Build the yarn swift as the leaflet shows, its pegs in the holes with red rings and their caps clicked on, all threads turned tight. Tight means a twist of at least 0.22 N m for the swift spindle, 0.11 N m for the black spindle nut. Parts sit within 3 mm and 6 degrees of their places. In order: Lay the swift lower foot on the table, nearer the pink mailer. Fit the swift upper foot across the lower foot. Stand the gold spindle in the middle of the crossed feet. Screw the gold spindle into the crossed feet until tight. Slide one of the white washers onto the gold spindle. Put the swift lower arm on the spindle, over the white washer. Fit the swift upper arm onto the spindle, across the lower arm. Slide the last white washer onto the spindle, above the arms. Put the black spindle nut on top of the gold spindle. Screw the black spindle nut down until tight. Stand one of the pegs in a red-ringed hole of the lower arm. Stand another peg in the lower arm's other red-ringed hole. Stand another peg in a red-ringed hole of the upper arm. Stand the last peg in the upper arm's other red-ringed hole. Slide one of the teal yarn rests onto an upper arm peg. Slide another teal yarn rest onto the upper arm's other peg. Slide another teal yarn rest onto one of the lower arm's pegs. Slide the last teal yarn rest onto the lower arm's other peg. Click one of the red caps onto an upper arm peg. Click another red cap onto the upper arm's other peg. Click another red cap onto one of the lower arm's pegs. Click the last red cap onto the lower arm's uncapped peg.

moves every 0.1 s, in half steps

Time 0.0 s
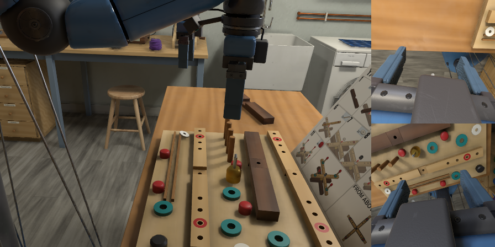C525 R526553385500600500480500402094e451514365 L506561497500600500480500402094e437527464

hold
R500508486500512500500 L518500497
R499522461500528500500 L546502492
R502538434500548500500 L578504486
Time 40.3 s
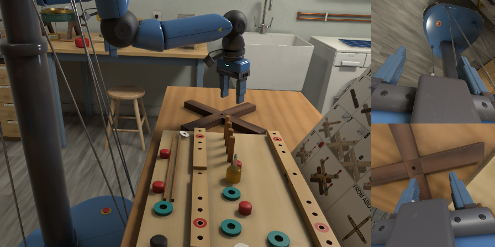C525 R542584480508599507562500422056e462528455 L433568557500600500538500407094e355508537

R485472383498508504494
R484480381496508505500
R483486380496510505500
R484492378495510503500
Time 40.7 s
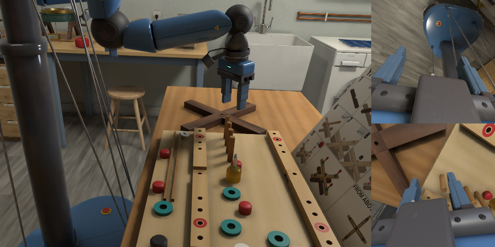C525 R539580454505600505557501418050e457529452 L433568557500600500538500407094e355508537

R484496378495508503500
R484500378495508503500
R483504377495510503500
R483506377496510505500
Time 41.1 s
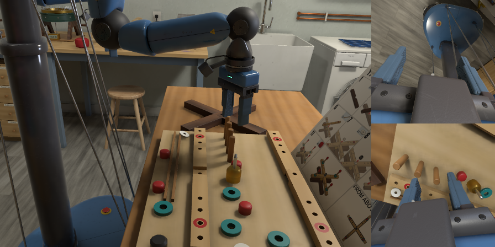C525 R536580428503600503551501414050e458529451 L433568557500600500538500407094e355508537

R484506378496508505500
R483508384495508503500
R485510393495508503500
R488508415497506502500
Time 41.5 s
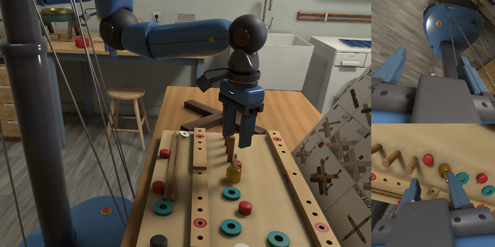C525 R533582404501600501546501411050e464528445 L433568557500600500538500407094e355508537

R491506440497504502500
R495502469
R499500491
hold
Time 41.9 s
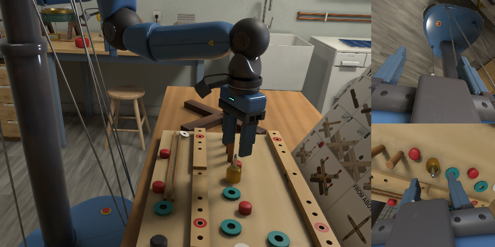C525 R532582398500600500545500411050e466527443 L433568557500600500538500407094e355508537

hold
hold
R500524500
R501550502
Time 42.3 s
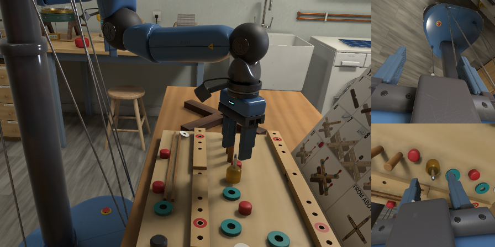C525 R532586398500600500545500411050e466527443 L433568557500600500538500407094e355508537

R501560502
R503560500
R500548500
R500532500
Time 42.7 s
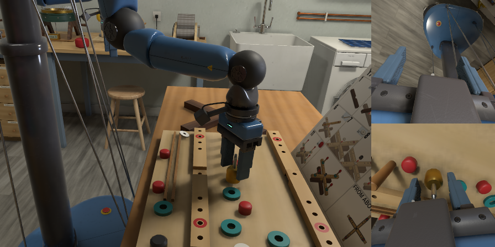C525 R532597398500600500545500411050e467527442 L433568557500600500538500407094e355508537

R500516500
hold
hold
R498498501500500500460
R498498501500500500460
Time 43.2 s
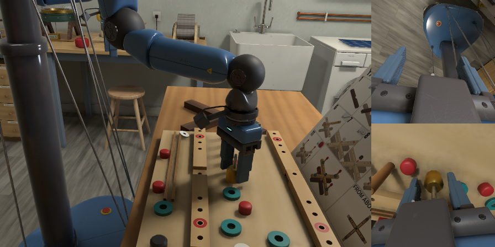C525 R532599398500600500545500411049e467527442 L433568557500600500538500407094e355508537

R500500500500500500460
R500500500500500500460
R500500500500500500490
R500500500500500500490
R500500500500500500490
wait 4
R500486500
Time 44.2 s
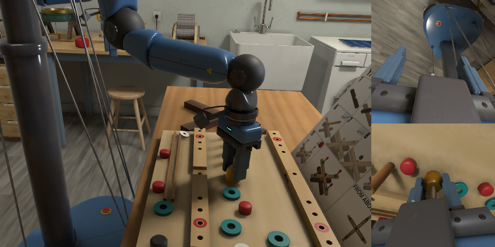C525 R532599398500600500545500411033e467527442 L433568557500600500538500407094e355508537

R500470500
R500460500
R501452504500498500500
R507434520500484497500
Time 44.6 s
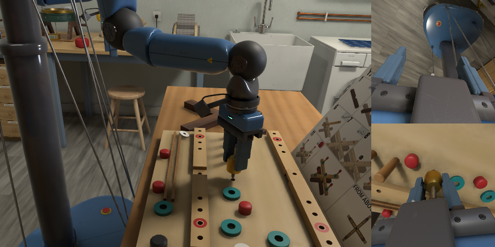C525 R532591399500600500546500411033e466527443 L433568557500600500538500407094e355508537

R514418539499464496500
R523428570498438494500
R532448593498420494500
R529470585497426495500
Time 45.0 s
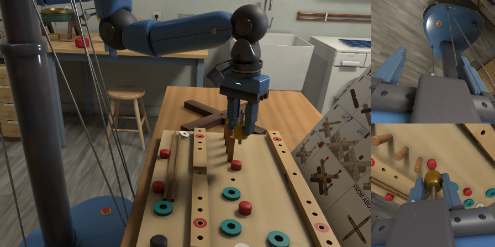C525 R537576413505600499579496439033e463528447 L433568557500600500538500407094e355508537

R522486565497442495500
R516496550498454494500
R514498547498456497500
R515500568496438498500
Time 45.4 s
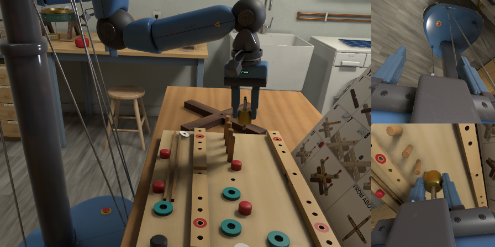C525 R541574426508600499596492475033e461528449 L433568557500600500538500407094e355508537

R516504594493418497500
R511508608492408499500
R504510613491404501500
R498516614492404503500
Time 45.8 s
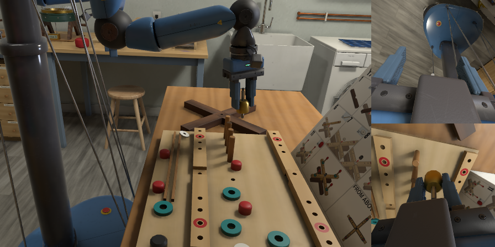C525 R543576449509600499590493542033e459529452 L433568557500600500538500407094e355508537

R493520613493402505500
R487522613495402506500
R484524615497402507500
R481524614497404507500
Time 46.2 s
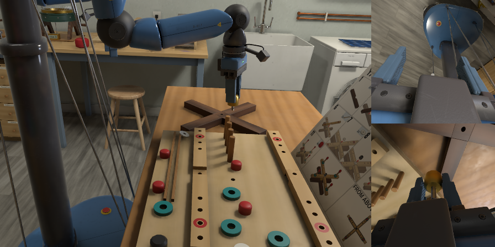C525 R541582474505600499536499593033e460528454 L433568557500600500538500407094e355508537

R481524607497410507500
R482520584500428507500
R488512558502452506500
R494506529500476503500
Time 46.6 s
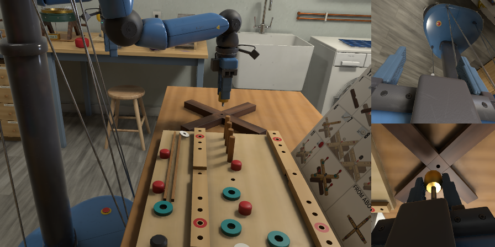C525 R537586493501600500482500598033e464528458 L433568558500600500538500407094e355508537

R497500507500492500500
R499498498
hold
R501500502
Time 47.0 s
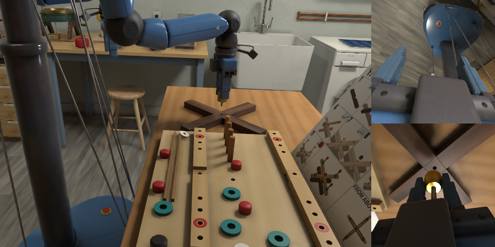C525 R536586494501600500479500598033e464528458 L433568557500600500538500407094e355508537

R505514504
R508530504
R505532504
R503526500
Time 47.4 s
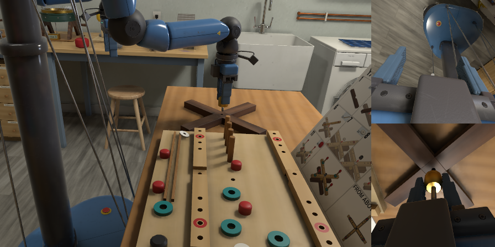C525 R537592495501600500479500598033e466528459 L433568557500600500538500407094e355508537

R500520500
R500512500
R498506501
hold
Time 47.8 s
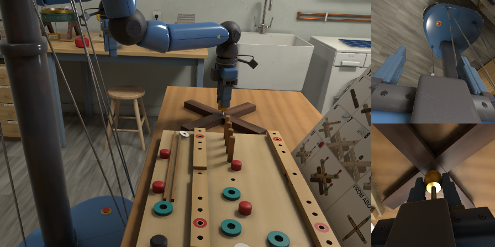C525 R538594495501600500479501598033e466527459 L432568557500600500538500407094e355507537

R500506500501500502500
hold
hold
R497504500
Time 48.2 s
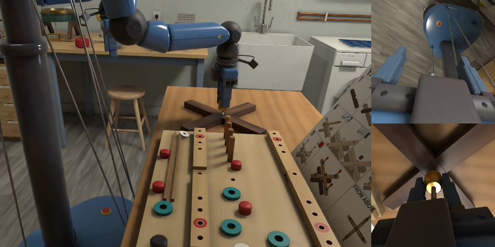C525 R538594495500600500479500598033e467527459 L432568557500600500538500407094e355508537

R494504499
R496502498
R498502497
R500502497
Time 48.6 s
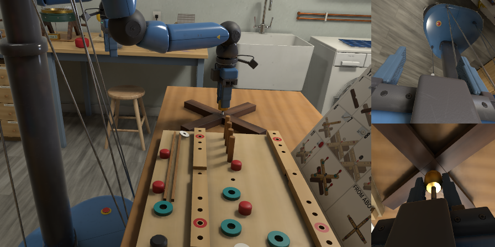C525 R538594495501600500479500598033e466528459 L433568557500600500538500407094e355508537

R502502499
R501502502
R502502503
R500502503
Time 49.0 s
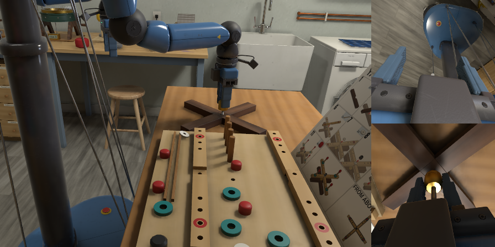C525 R538594495500600500479500598033e467527459 L432568557500600500538500407094e355508537

R497502502
R496502501
R494502499
R497502500
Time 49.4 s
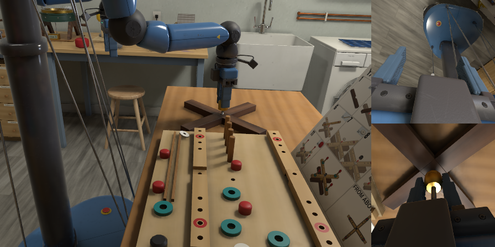C525 R538594495501600500479500598033e466528459 L433568557500600500538500407094e355508537

R500504500
hold
R500506500
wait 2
R497504500
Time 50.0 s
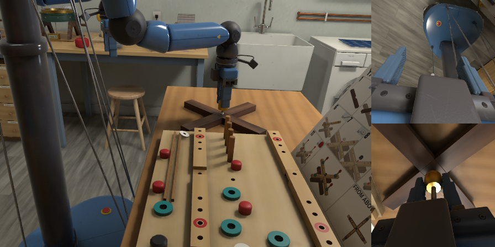C525 R538594495501600500479500598033e466527459 L432568557500600500538500407094e355508537

R494504499
R498502497
R499502496
R502502496
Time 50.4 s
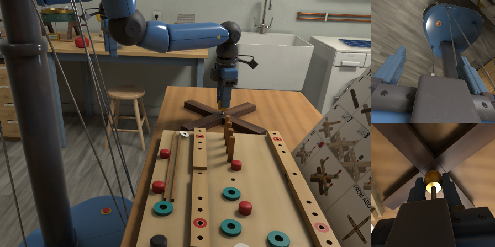C525 R538594495501600501479500598033e466528459 L433568557500600500538500407094e355508537

R504502499
R504502502
R503502505
R499502506
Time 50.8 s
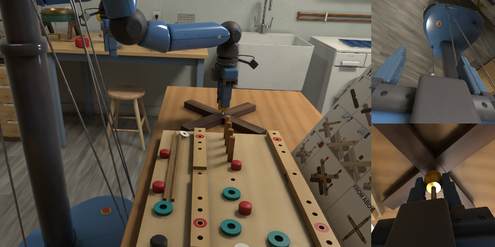C525 R538594495500600500479500598033e467527459 L432568557500600500538500407094e355508537

R495502503
R494502499
R498502497
R500498497
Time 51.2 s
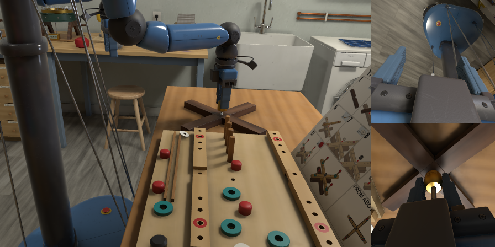C525 R537595495500600500479500598033e466528459 L433568557500600500538500407094e355508537

R503498500
hold
R503500500
hold
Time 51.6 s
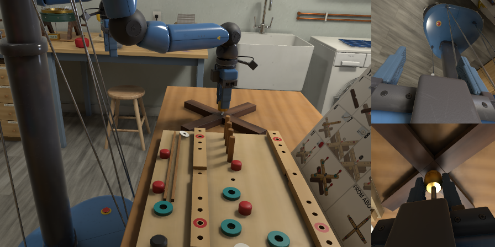C525 R537595495500600500479500598033e466527459 L433568557500600500538500407094e355508537

hold
hold
R500506500
R500512500
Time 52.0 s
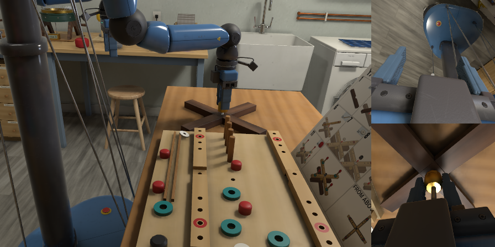C525 R538597495500600500479500598033e467527459 L433568557500600500538500407094e355508537

R500512500
R500510500
hold
hold
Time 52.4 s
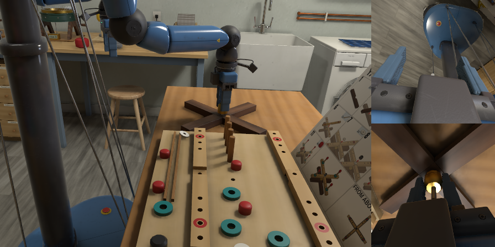C525 R537598495501600500479500598033e467527459 L432568557500600500538500407094e355507537

hold
hold
R499504498
R496504498
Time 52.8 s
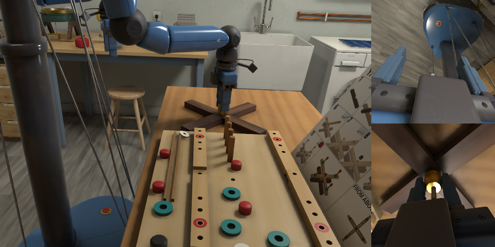C525 R537598495500600500479500598033e467527459 L433568557500600500538500407094e355508537

R498502497
R502500496
R505498497
R506498501
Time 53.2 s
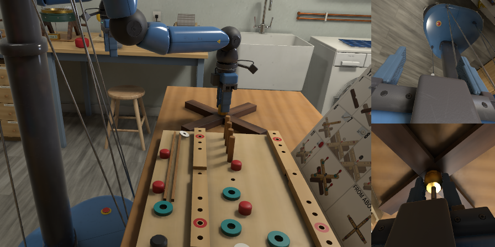C525 R538598494500600500479500598033e467527459 L433568557500600500538500407094e355508537

R502498503
R502498506
R498498504
R495498503
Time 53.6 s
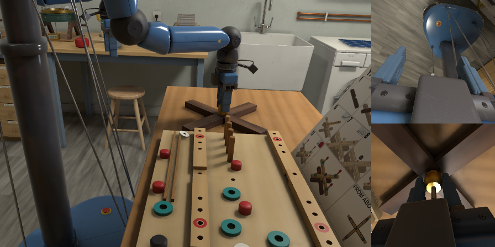C525 R538598495500600500479500598033e467527459 L433568557500600500538500407094e355508537

R494498499
R495498496
R498498497
R502498499
